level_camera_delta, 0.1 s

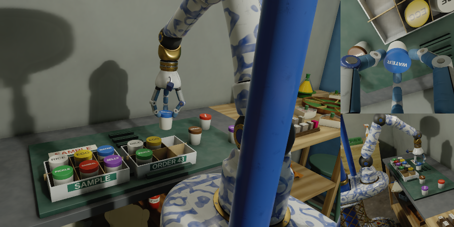R 0 305 866, -1 100 1, -90 -2 43, 46, tips 0 -30 147, 26 15 147, -27 16 147. Base. Camera 453, 2 34 94, 100 -4 0

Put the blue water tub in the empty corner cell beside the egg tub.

R511499477499458499485t500505499i494497498m507496498
